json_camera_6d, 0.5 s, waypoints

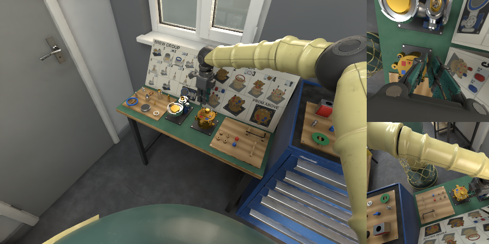R 103 -120 915, 0 68 74, 61 -59 54, 15. Camera 1472, 0 -67 -74
{"arm": {"position": [0.103, -0.120, 0.915], "rotation": [-0.796, -0.447, 0.408, 0.605, -0.586, 0.539], "gripper": 0.015}}

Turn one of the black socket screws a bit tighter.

{"arm": {"position": [0.091, -0.100, 0.944], "rotation": [-0.695, -0.532, 0.483, 0.719, -0.513, 0.470], "gripper": 0.015}}
